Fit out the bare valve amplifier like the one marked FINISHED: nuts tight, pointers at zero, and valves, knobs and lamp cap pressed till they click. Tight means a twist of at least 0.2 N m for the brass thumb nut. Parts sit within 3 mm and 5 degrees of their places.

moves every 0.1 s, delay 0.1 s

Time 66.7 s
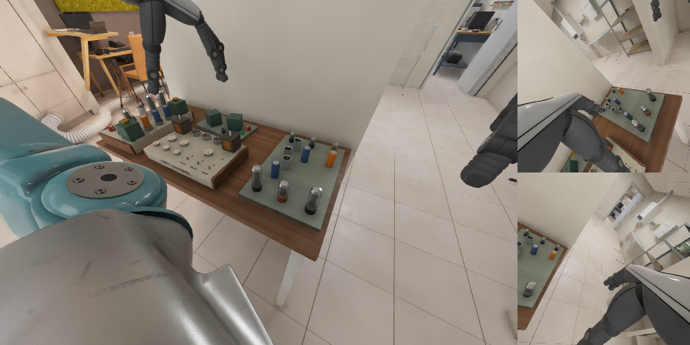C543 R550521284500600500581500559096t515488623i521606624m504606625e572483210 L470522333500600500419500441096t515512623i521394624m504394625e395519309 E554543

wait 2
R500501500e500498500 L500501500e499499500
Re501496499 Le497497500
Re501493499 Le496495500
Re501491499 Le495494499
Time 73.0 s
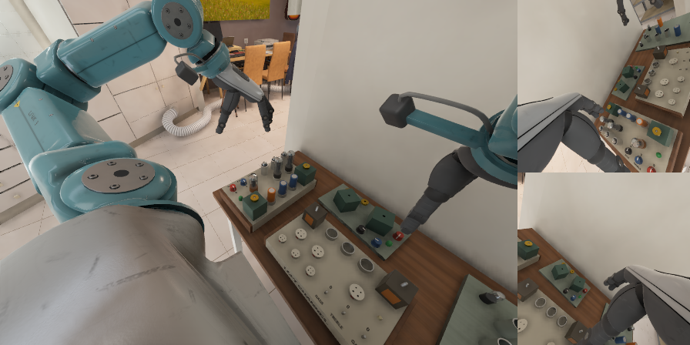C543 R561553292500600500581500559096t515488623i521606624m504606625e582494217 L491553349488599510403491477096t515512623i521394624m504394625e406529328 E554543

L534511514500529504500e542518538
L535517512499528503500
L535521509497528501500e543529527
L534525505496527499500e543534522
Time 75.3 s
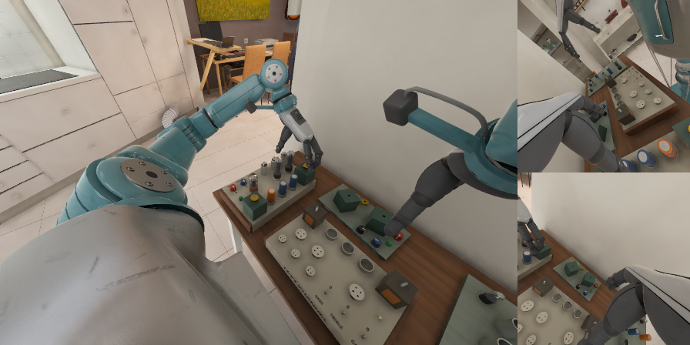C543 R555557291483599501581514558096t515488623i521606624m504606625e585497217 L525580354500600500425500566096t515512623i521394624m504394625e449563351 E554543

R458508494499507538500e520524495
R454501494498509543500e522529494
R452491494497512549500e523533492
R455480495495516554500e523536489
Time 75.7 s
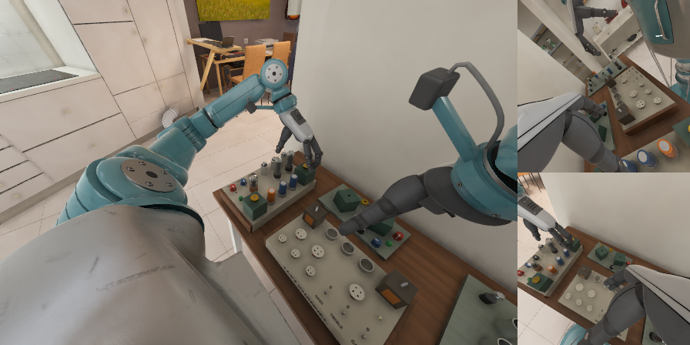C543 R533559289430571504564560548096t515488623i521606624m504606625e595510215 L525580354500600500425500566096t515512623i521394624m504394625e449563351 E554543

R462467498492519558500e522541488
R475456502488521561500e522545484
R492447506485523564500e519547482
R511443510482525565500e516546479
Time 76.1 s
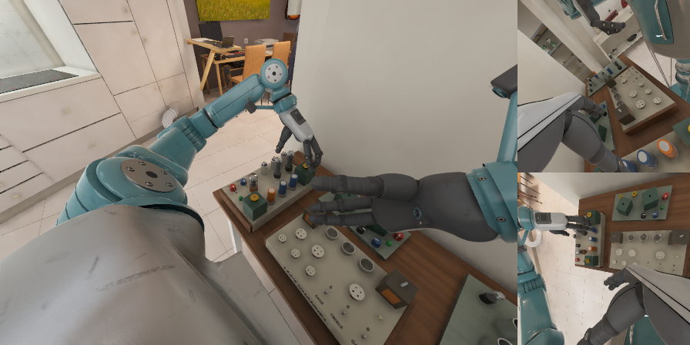C543 R518544289403509522515594529096t515488623i521606624m504606625e602522210 L525580354500600500425500566096t515512623i521394624m504394625e449563351 E554543

R531444514480525565500e513545477
R550450517479525565500e509542476
R565461517478525563500e506538475
R575475515477525561500e504534474
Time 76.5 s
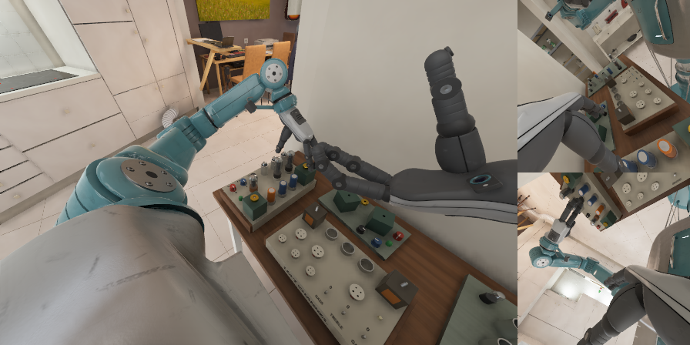C543 R534516297453440565429569513096t515488623i521606624m504606625e608543199 L525580354500600500425500566096t515512623i521394624m504394625e449563351 E554543

R580491512476524558500
R580507507476523555500
R576521500475522552500e499523476
R567535493473520548500e498520476
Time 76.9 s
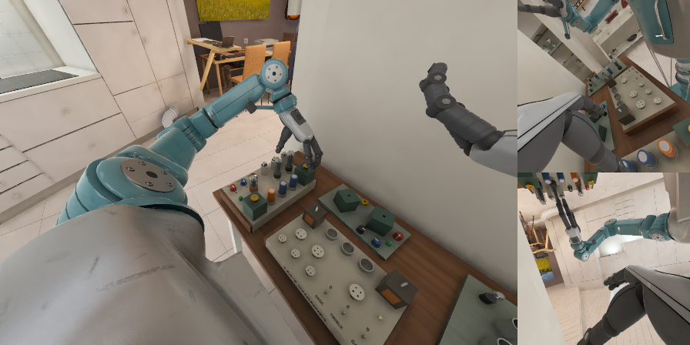C543 R566514302519454587404511526096t515488623i521606624m504606625e609551191 L525581354500600500425500566096t515512623i521394624m504394625e449563351 E554543

R555547486471518545500e498517477
R542555479471516543500e497514477
R530559473470514540500e497512478
R517559467470511536500e496510479
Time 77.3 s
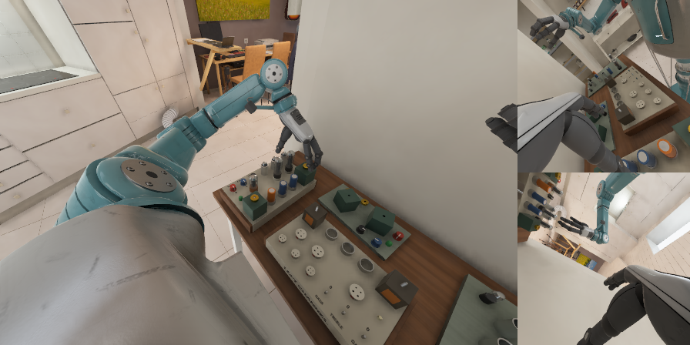C543 R591534297553517583423468556096t515488623i521606624m504606625e608558181 L525581354500600500425500566096t515512623i521394624m504394625e449563351 E554543

R505557462470509533500e496509480
R496551458471507530500e495507481
R490545456472505527500e495505483
R485538455473504523500e496504484
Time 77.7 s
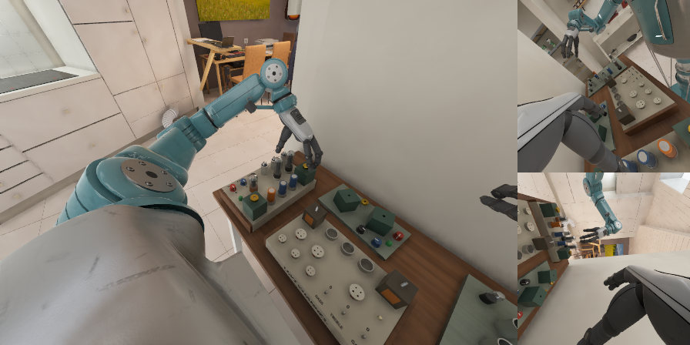C543 R594560280541572556450466580096t515488623i521606624m504606625e606562172 L525580354500600500425500566096t515512623i521394624m504394625e449563351 E554543

R483532456475502520500e496503486
R482525459477501518500e497502488
R483519463480500515500e497501490
R484513467483499512500e497501492
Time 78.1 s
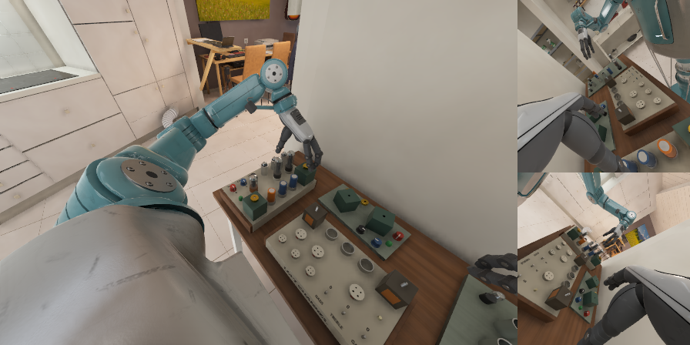C543 R586576258514597521461486591096t515488623i521606624m504606625e604564164 L525580354500600500425500566096t515512623i521394624m504394625e449563351 E554543

R487509472486499509500e498501493
R490506478489499507500e499501495
R493504485492499505500e499501497
R496502492496499503500
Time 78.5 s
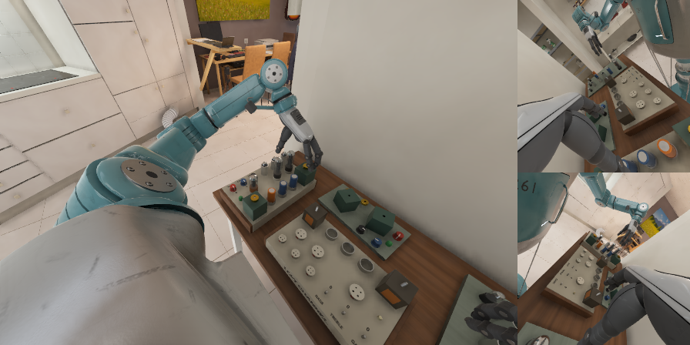C543 R580580247503600504461497592096t515488623i521606624m504606625e603564161 L525580354500600500425500566096t515512623i521394624m504394625e449563351 E554543

hold
R500500500499500500500
hold
hold
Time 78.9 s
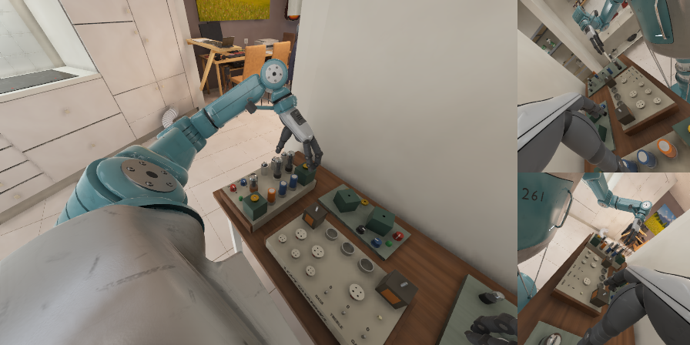C543 R579581245500600500460500592096t515488623i521606624m504606625e603564161 L525581354500600500425500566096t515512623i521394624m504394625e449563351 E554543

R500500500
E493500
E472502
E440503
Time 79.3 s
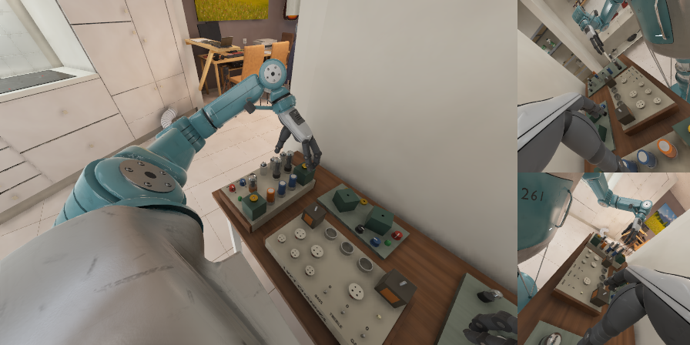C543 R579581248500600500457500590096t515488623i521606624m504606625e605564165 L521581355500600500423500563096t515512623i521394624m504394625e445563349 E552543

E407505
E380507
E365508
E361508
